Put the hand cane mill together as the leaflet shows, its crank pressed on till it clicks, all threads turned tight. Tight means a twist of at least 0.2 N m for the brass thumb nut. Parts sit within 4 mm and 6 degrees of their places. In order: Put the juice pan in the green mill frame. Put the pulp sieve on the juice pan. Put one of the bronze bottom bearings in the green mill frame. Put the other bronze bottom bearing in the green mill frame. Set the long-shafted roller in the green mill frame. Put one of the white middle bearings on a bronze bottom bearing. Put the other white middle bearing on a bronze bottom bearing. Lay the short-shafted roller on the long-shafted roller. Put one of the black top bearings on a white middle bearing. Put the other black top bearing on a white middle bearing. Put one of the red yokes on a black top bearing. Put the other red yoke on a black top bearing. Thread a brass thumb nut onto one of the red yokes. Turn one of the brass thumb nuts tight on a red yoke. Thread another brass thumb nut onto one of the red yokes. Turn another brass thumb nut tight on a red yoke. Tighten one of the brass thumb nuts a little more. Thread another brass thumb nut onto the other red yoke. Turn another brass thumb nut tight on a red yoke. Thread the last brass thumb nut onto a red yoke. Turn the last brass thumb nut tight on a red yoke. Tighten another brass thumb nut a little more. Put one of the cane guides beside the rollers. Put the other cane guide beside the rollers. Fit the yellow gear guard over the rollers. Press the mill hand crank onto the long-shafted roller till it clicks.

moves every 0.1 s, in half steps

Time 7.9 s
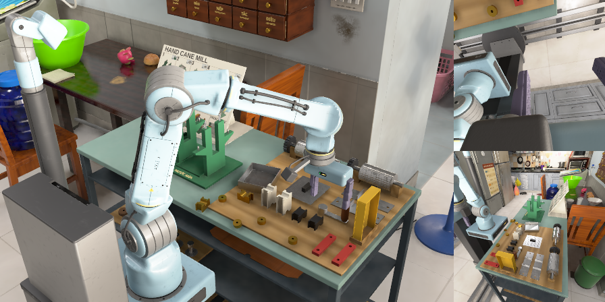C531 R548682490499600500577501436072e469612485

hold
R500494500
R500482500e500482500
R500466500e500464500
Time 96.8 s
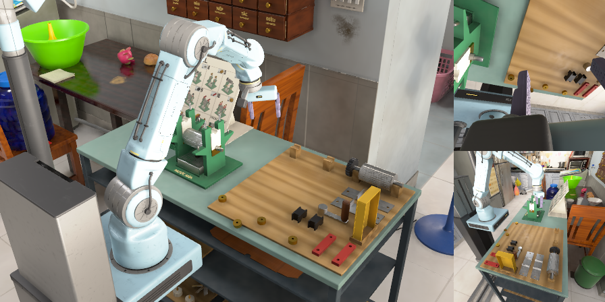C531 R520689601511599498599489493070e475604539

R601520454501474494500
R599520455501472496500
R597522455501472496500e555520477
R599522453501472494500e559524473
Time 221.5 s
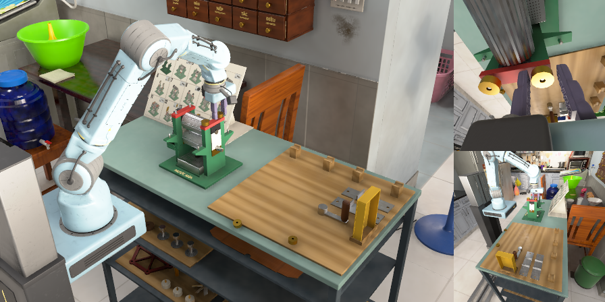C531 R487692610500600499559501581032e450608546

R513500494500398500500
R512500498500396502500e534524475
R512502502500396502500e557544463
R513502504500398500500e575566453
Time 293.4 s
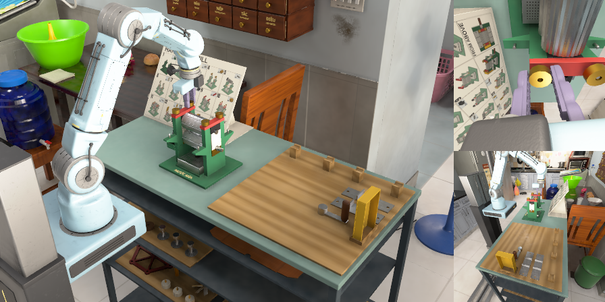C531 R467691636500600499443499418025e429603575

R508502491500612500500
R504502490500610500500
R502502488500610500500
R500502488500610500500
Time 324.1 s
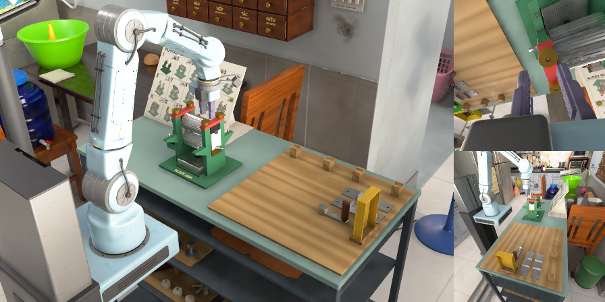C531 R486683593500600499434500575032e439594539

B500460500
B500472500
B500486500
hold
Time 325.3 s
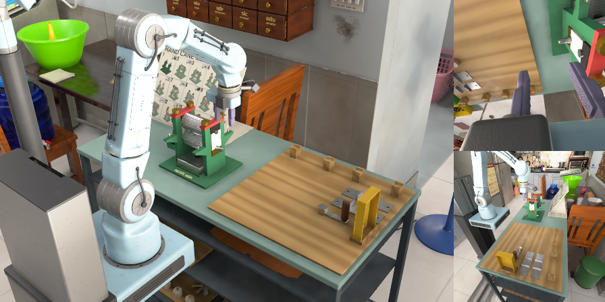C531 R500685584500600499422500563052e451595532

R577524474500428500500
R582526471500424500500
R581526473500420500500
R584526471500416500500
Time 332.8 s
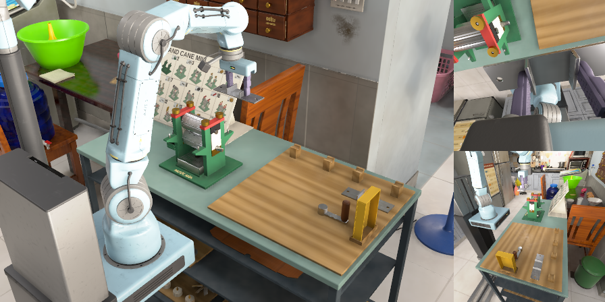C531 R498658589500600499576500435051e453594523

R400510538
R402516539
R402522539
R404530539
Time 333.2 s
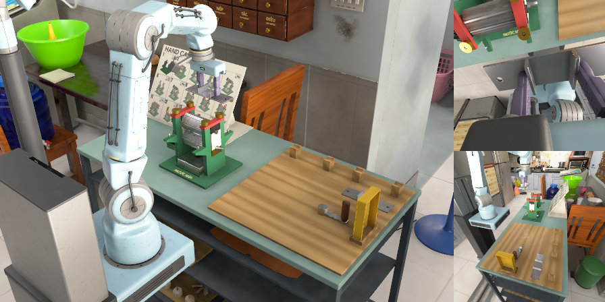C531 R476662598500600499576499435051e446593524

R409540538e502502512
R413552534
R424564530502502500500
R437576526
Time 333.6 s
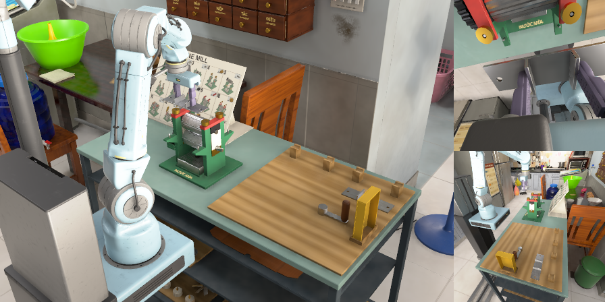C531 R459674605500600499575499434051e448594529

R459582516
R478586509
R491580503
R498574500
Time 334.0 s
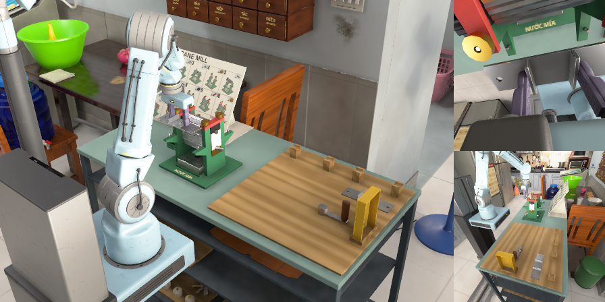C531 R454693607500600499575500434051e454597537

R502566500
R500554500
R500530498
R500510498
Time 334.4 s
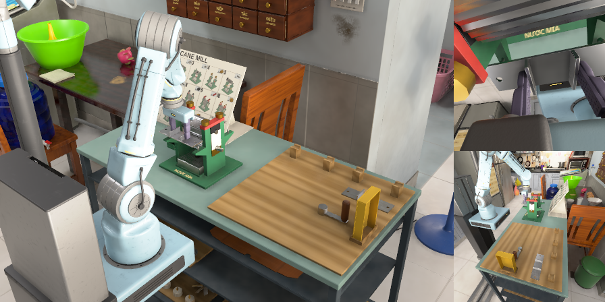C531 R454702606500600500575500434051e458600543

hold
hold
R505504505
R511512510e520510513
R511516508
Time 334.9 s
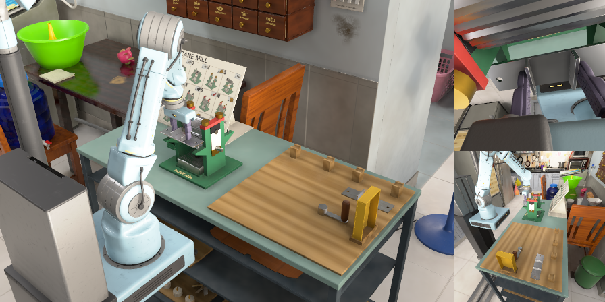C531 R455703607500600500575499434051e460601545

R506514503
R498512500
R498514500
R500516500
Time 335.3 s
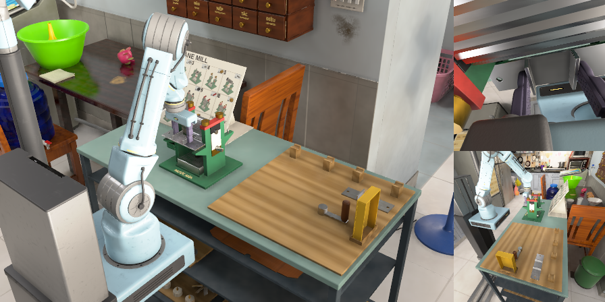C531 R456707608500600500575499434051e461602547

R500518500
hold
R500502500
hold
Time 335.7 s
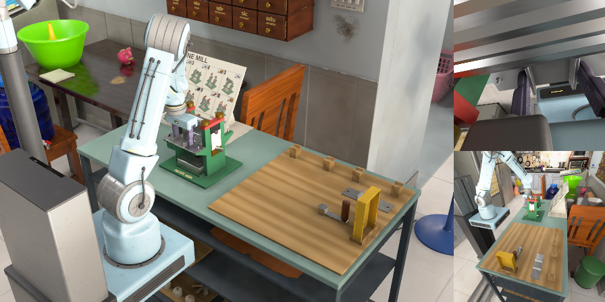C531 R456709608500600500575499434051e462603548

hold
R500500500500500500510
hold
hold
hold
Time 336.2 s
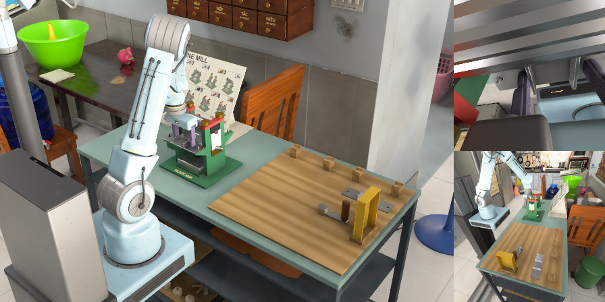C531 R456709608500600500575499434061e462603548

R500488500
R498466502
R502438500
R511414498
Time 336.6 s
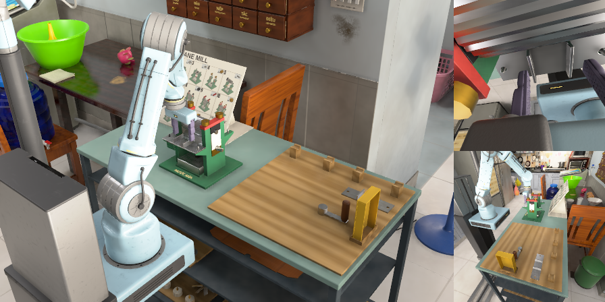C531 R456702608501600500575499434061e460600544

R526404492
R545404487
R559414483
R574426480
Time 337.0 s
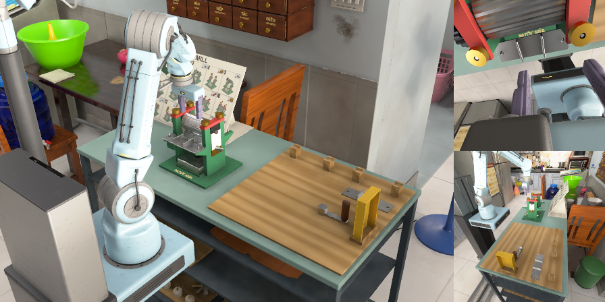C531 R463684606500600500575500434061e454595533

R587438476
R594450473
R600458472
R602468470
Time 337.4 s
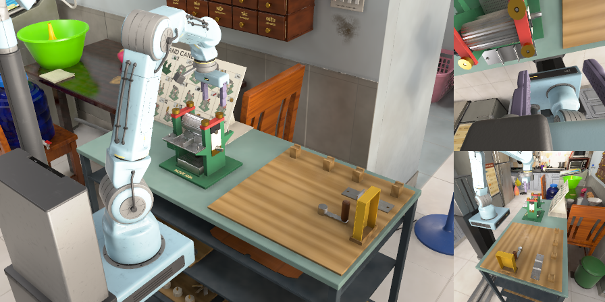C531 R484670600500600500575500434061e455594528

R604476468498500500500e540510490
R604482468
R604490468
R604496470
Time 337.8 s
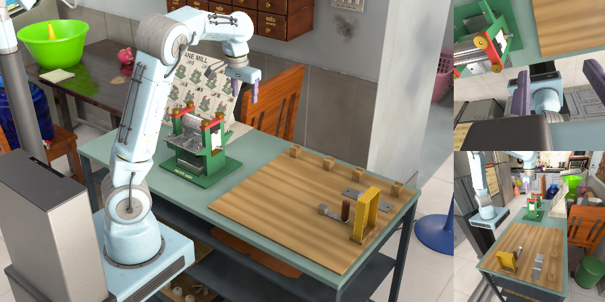C531 R507665593500600499575500434061e464597526

R606502469
R606508469
R604512470500498500500
R604516470
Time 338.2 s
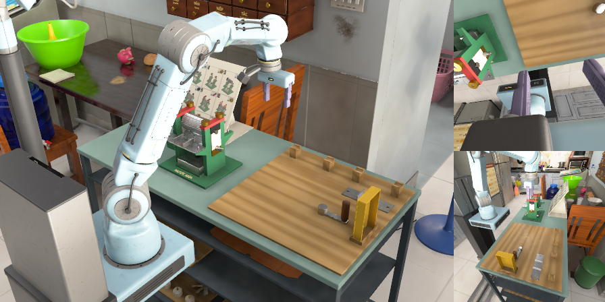C531 R530667586499600499576500435061e476602526

R602524470
R600528470
R602534470e571546497
R598540469
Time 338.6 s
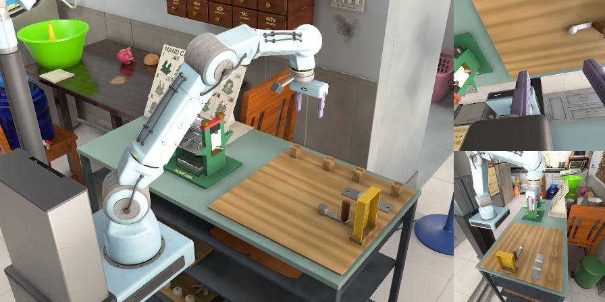C531 R552673580499600499576500435061e491611527

R596546471
R591550474
R589558474
R585564475
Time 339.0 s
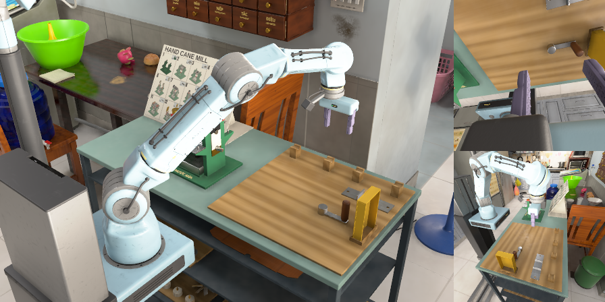C531 R572684573499600499576500435061e505624528

R579572478
R572580481
R564588482
R555594485
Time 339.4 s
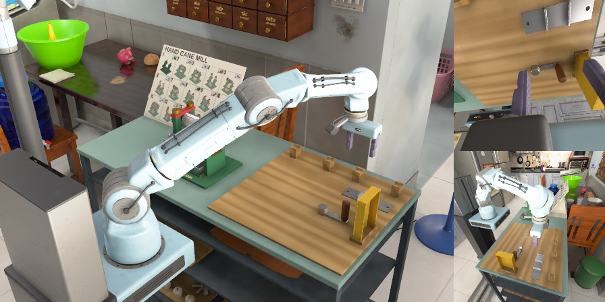C531 R588701569499600499576500435061e517640530

R542598489
R532602491e533566497
R521592495e525556494
R511574498
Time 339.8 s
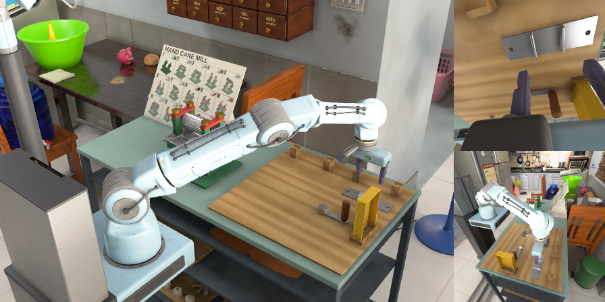C531 R595722566499600499576500435061e525655530

R504548501
R500520500
R500504500
hold
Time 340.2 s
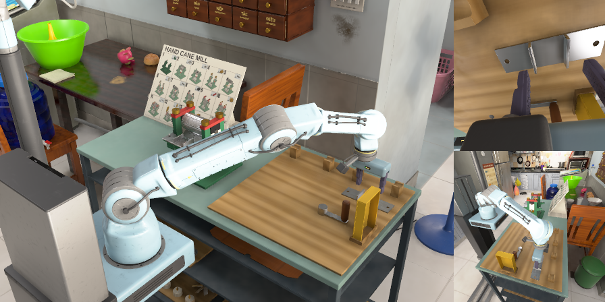C531 R596729566499600499576500435061e526658530

R500500500500498500500
hold
hold
R500518500
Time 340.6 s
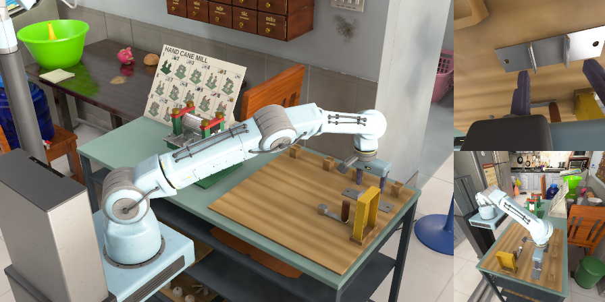C531 R596729566499600499577500436061e526658530

R502536500
R502540500498502502500
R500532498
R500524498500500500500
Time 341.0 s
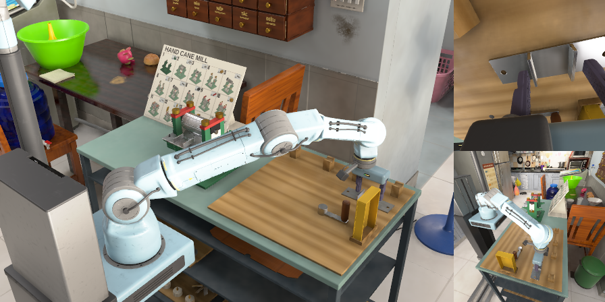C531 R596736566499600498576500435061e527662531

R503518496
R502510498
hold
hold
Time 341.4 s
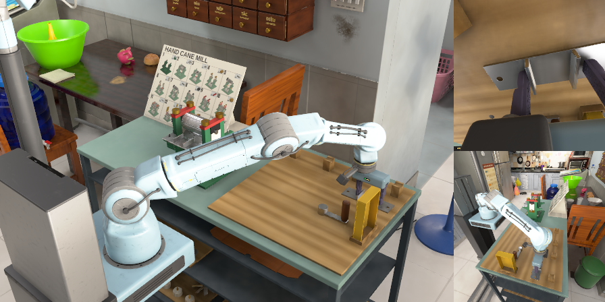C531 R596739566499600498576500436061e528663531

R500498500500500500460
R500500500500500500460
R500500500500500500460
R500500500500500500460
